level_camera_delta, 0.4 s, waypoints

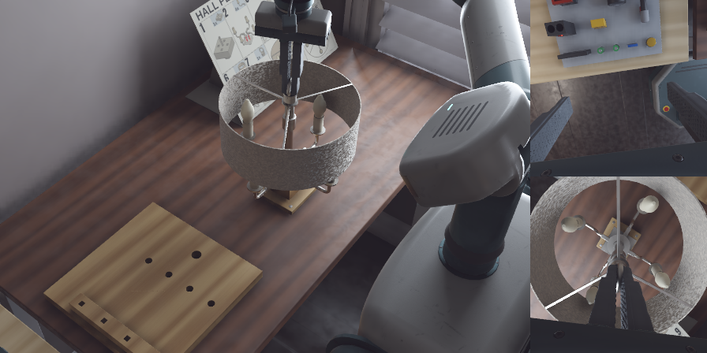R 52 829 1056, 0 100 0, -96 0 26, 7. L -322 769 315, 0 100 0, 61 0 79, 128. Base. Camera 1127, 0 71 70, 100 0 0

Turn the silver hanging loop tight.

R500500500500620500493 L500500500 B500500500
